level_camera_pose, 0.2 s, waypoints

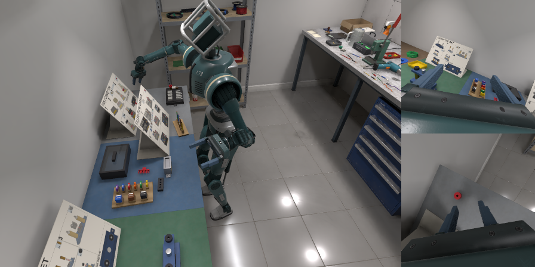R -546 920 1722, -37 91 19, 67 12 73, 46. L -40 718 698, -91 7 -41, -41 -5 91, 110. Base. Camera 1029, -3 65 76, 100 4 0
R364730680463591519567512573046 L490679424409507459459495591110 B500500500

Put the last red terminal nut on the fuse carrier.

R352734680460590517548504588046 L490680424
